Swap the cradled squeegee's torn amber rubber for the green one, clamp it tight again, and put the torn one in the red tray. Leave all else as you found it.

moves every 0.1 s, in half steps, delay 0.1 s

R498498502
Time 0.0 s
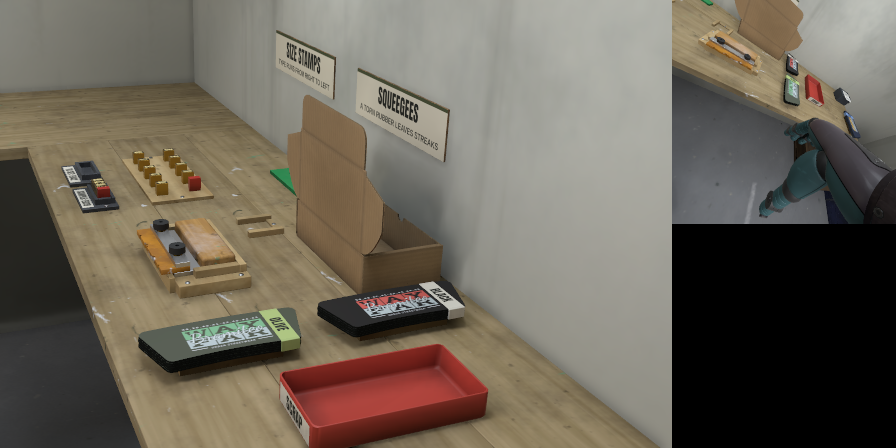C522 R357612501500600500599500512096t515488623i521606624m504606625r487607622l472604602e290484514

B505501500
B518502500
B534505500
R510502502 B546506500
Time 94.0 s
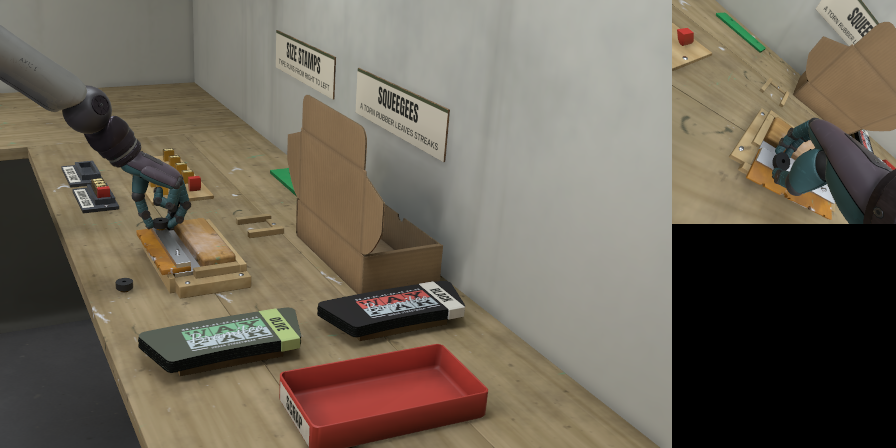C522 R432643599499600498590501543019t514530624i524563625m506565625r490541556l478542551e351536546

R499496496504402499500i499494498r500502499
R501496496504392501500
R500496498504384501500e556700427
R498496498504372501500
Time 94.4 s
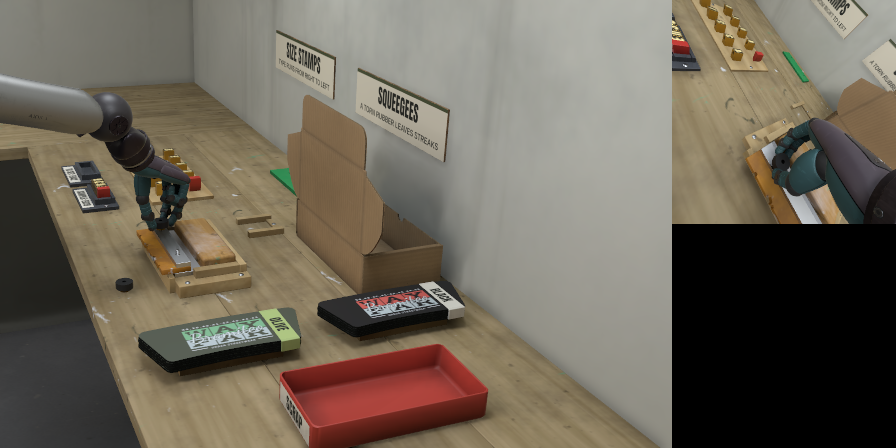C522 R432643599500600498552501585019t515529624i524563625m506564625r490543555l478542550e357564517

R498496498504364501500
R498496500503356503500e590600572
R498498500502354502500
R498498502502352502500
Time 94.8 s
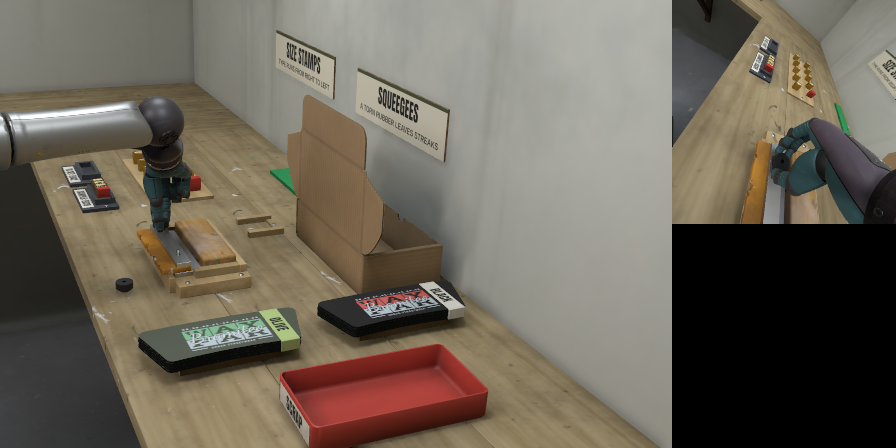C522 R432643599501600499478501598019t515529624i524563625m506564625r490543555l478542550e369588518

R498496502502356502500e578520633
R496496501502392502500
R496496501500436502500
hold
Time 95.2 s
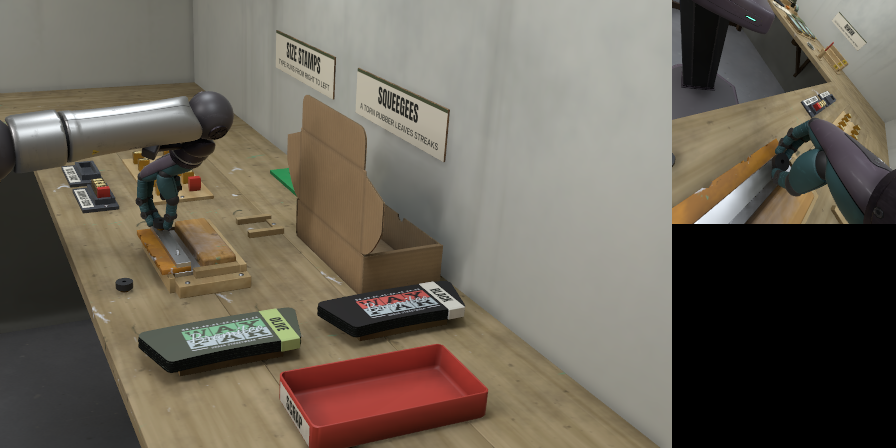C522 R432643599501600501419500558019t515529624i524563625m506564625r490543555l478542550e382593537

hold
hold
hold
R498496500500502502500t499509498i499497499m500496498
R498496500500512500500t500502500i500499500m500499500
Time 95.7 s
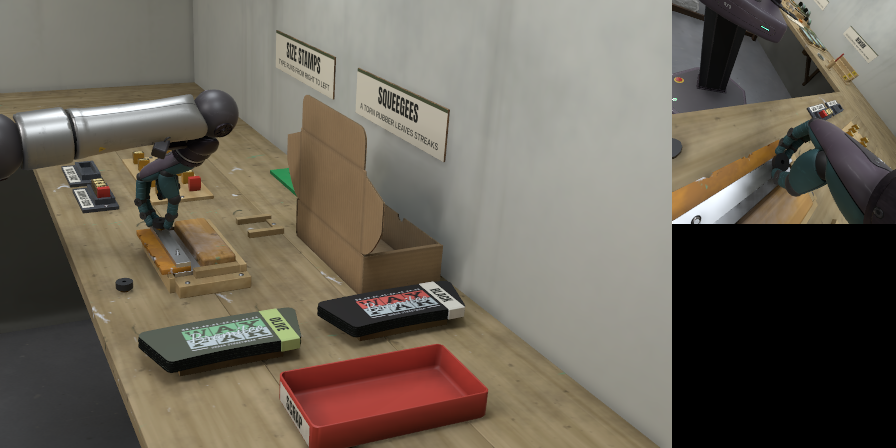C522 R432643599500600501415500552019t515529624i524563625m506564625r490543555l478542550e383593540

R498498500500552500500t500498500i500502500m500502500e482506455
R498498500500596500500t500497500i500504500m500504500
R498498500500628500500t500497500i500504500m500504500
R498498500502642500500e416472380
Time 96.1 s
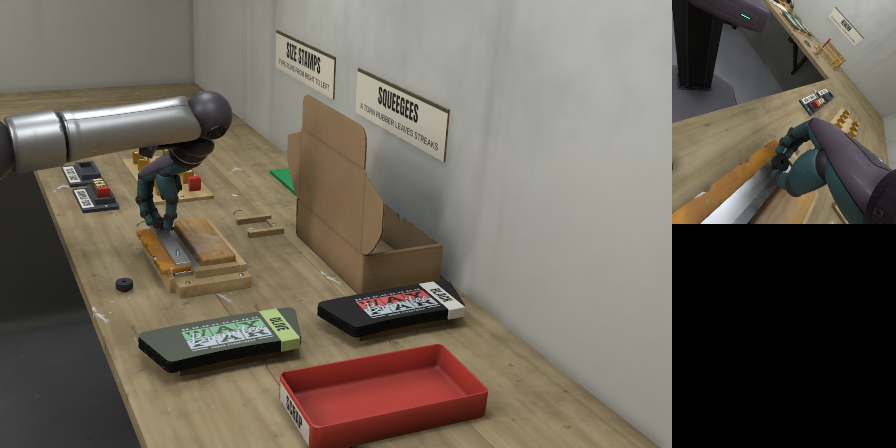C522 R432643599500600500429500571024t515526625i524565625m506566626r490543555l478542550e381593534

R496498499502648500500m500501500r500499501l500500501
R496498499504648501500i500501500r500498504l500498504e407424415
R496498499504640499500r500497505l501497504
R496498501504632499500r500499506l501498505e428358494
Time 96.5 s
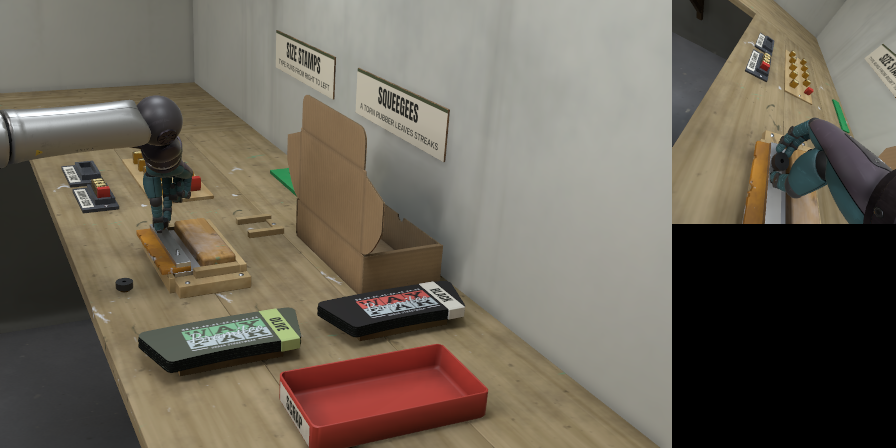C522 R432643599500600499504502600029t515524625i524568625m506569626r490542557l478541552e367585516

R496500501502620498500i500501500
R496500501502608498500r500500504l500500503
R496500501500598498500r500499503
R498498500500594498500r500500502l500500502e463330682
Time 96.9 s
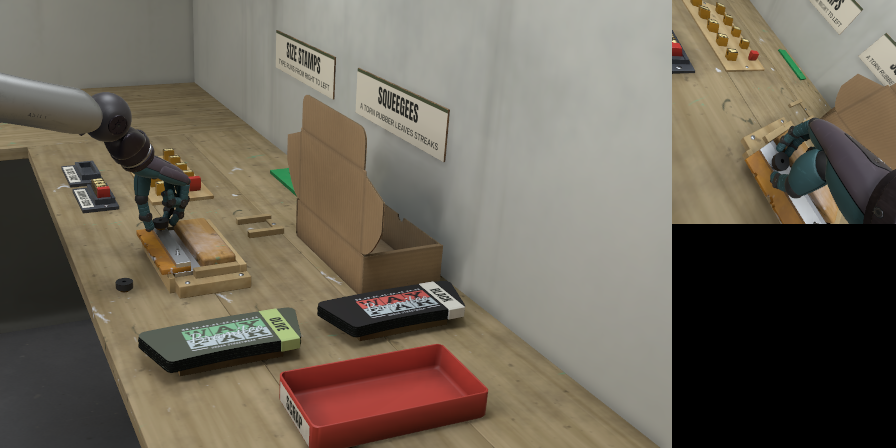C522 R432643599499600499568501573029t515524625i524569625m506569626r490541563l478539557e356560520

R498496500500592498500r500500502
R500492498502592498500r500500501
R500488498502594498500l501500501e473432670
R501488496500606498500e488464635
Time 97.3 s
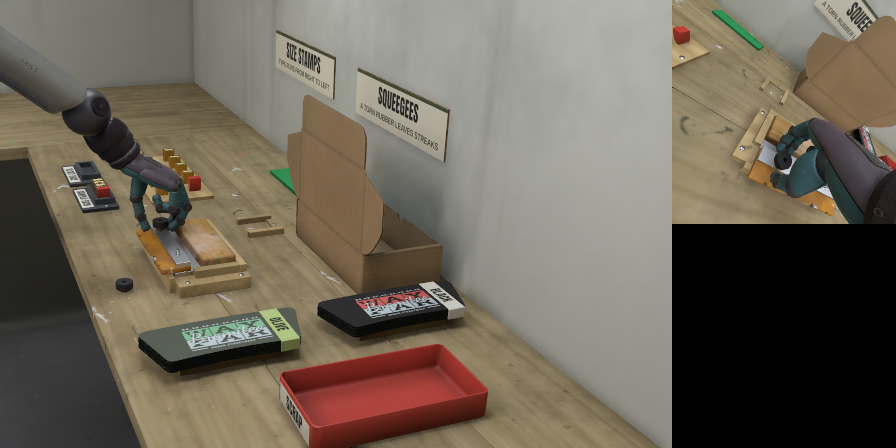C522 R431644599498600500596502529029t515524625i524569625m506569626r490540566l478539559e351535551

R503492497498620498500e509490607
R502494498498634498500e531512591
R500498498498644498500
R498500500498648500500
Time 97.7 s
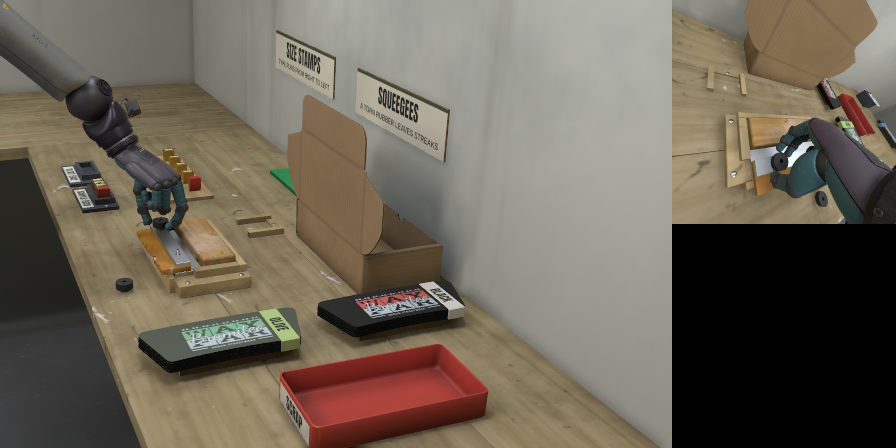C522 R432643599499600501594501466030t515524625i524569625m506569626r490540566l479539560e350531570

R494502499498646502500e571560567
R492502500497612503500
R492502500497566503500
hold
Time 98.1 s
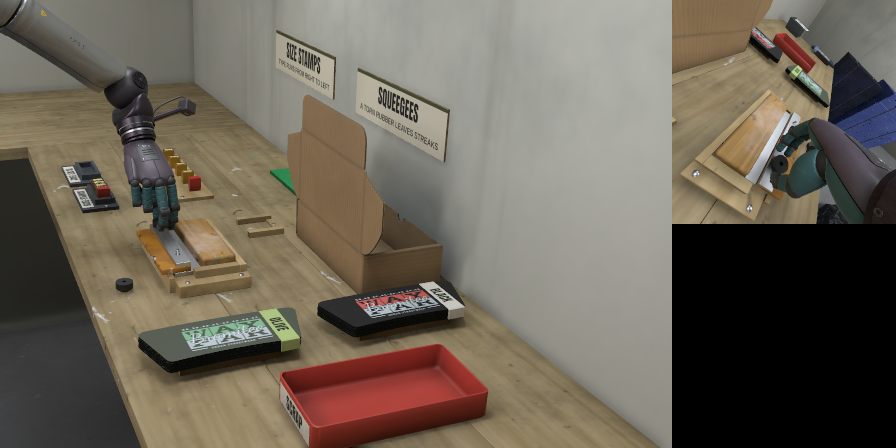C522 R433642599501600501541500409030t515524625i524569625m506569626r490540566l479539560e359538582

hold
R496502499
hold
hold
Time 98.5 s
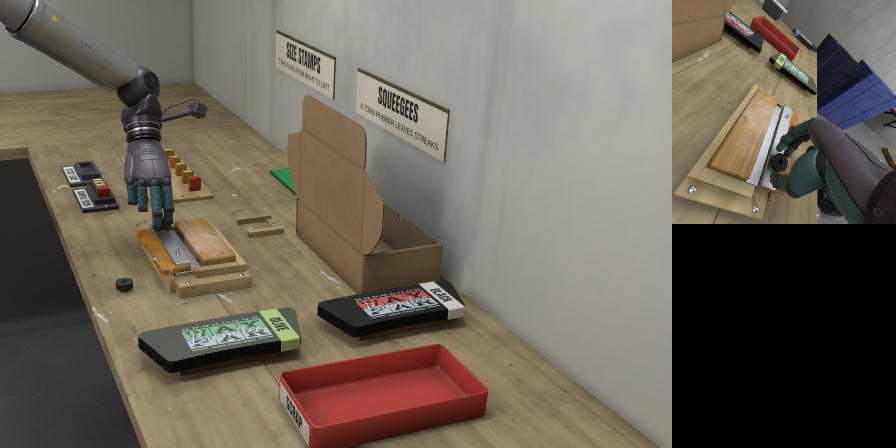C522 R432642599500600500530500405030t515524625i524569625m506569626r490540566l479539560e361540583

hold
R500498498500498500500t500506499i499497500m500496499
R500498500500494500500t500507500i499495500m500494500
R500498500502478500500t500506500i500495500
R500500498502456500500t500499500i500495500m500498500
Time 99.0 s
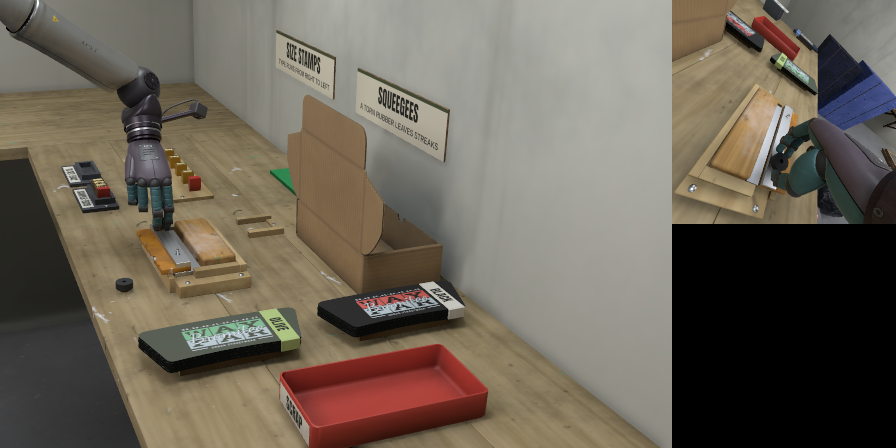C522 R432643599500600500531500405024t515527625i523566625m506566625r490540566l479539560e361540583

R500500498500422500500t501504499i500499500
R498500498500390500500t501511497i499497499m500496498r500500498l500500498e452458450
R496498499500370500500t501517495i499495498m500494497r500500497
R496498499500364498500t500515496m500495498r500500497l501500497
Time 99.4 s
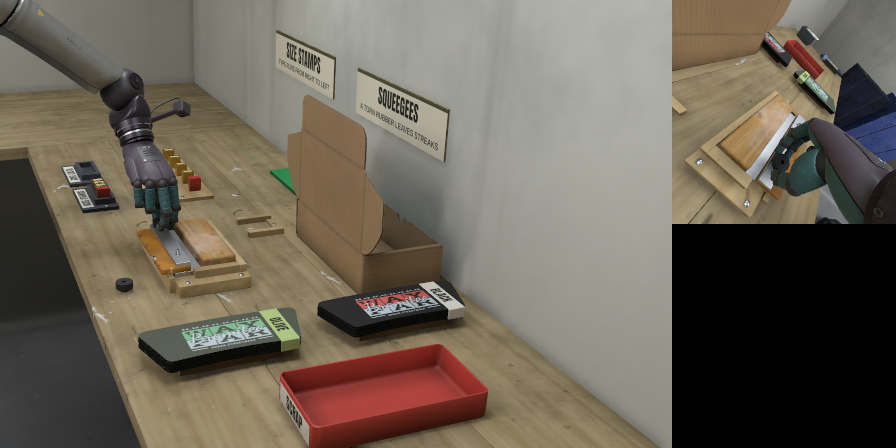C522 R432643599499600500564501423022t516528625i524564626m506564625r490540566l479539559e356535579

R496496499500370498500t500515496m500494498r500500497
R496498499502380498500i499494498r500500497l501501497e474490416
R496498499502390500500r500500497
R498500500502400498500t499514496r500500497l500500498
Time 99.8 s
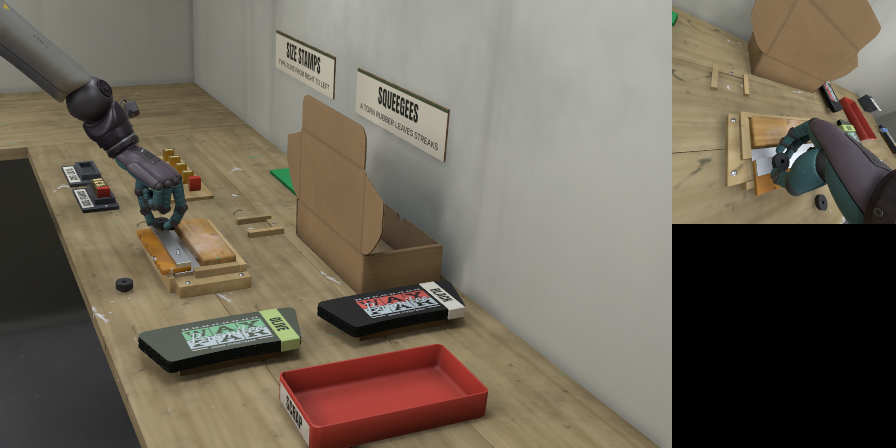C522 R432643599499600500599501486020t516529624i524565625m506564625r490540562l479539556e349530567

R498500500502406498500r500501497l500500498
R500500500502408498500e529606301
R500498500502406498500
R500496498504404499500r499501498l500501499e536684305
